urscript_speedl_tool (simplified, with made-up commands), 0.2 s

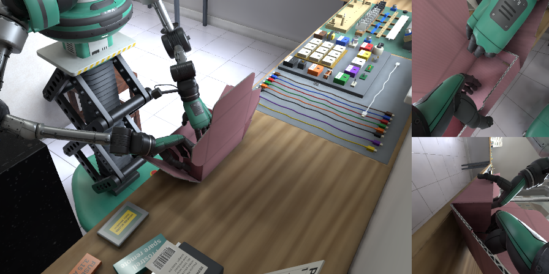R -34 734 695, 67 68 -29, 50 -14 85, 0, tips 14 38 123, 20 49 125, 5 50 124, -12 57 120, -28 49 109. L -28 747 836, -9 97 21, -57 -22 79, 76, tips 15 -2 124, 21 -94 125, 4 -91 125, -12 -86 121, -28 -88 109. Base. Camera 1535, 1 67 75, 100 -2 0

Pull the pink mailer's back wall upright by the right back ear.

right: speedl(in_tool([0.012, 0.002, 0.001, 0.00, -0.04, -0.04]), a=5)
right: rq_move(255)
right: set_thumb([0.000, 0.000, 0.000])
right: set_index([0.000, 0.000, 0.000])
right: set_middle([0.000, 0.000, 0.000])
right: set_ring([0.000, 0.000, 0.000])
right: set_little([0.000, 0.000, 0.000])
left: speedl(in_tool([0.000, 0.000, 0.000, 0.00, 0.00, 0.00]), a=5)
left: rq_move(60)
left: set_thumb([0.000, 0.000, 0.000])
left: set_index([0.000, 0.000, 0.000])
left: set_middle([0.000, 0.000, 0.000])
left: set_ring([0.000, 0.000, 0.000])
left: set_little([0.000, 0.000, 0.000])
set_base([0.000, 0.000, 0.00])
